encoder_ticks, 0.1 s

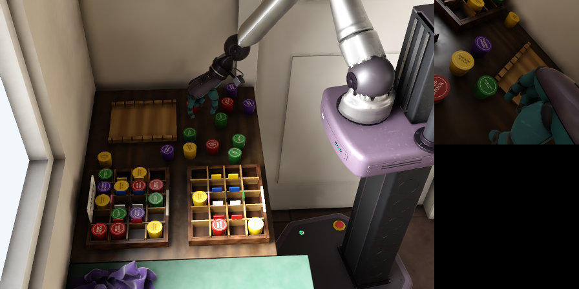R joints 82 57 44 110 -29 5 -35, 443 -261 79, -1 2 -100, 100 7 -1, 30, tips 15 16 125, 15 78 126, 6 43 74, -10 40 66, -22 39 59. Torso joints 765. Base. Camera 687 1018 1287, -15 -68 -72, -98 22 0
2977,2696,2545,3299,1713,2105,1653,30,15,16,125,15,78,126,6,43,74,-10,40,66,-22,39,59,765,0,0,2048

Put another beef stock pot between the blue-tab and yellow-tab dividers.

2951,2699,2489,3215,1754,2102,1705,30,15,15,124,15,78,126,6,43,74,-10,40,65,-21,39,59,765,0,0,2048
